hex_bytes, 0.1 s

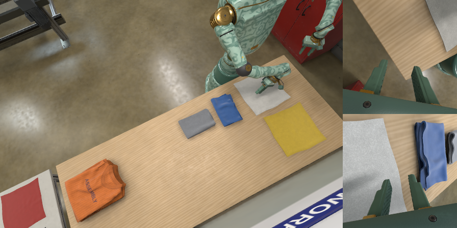R 500 1277 635, -53 78 -33, -70 -62 -35, 30. L 812 1176 869, -3 100 -8, -95 0 31, 42. Base. Camera 2189, -9 93 36, 100 9 0

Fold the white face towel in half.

8017F580A800800800BB38007FF80F8008008009DB800800800
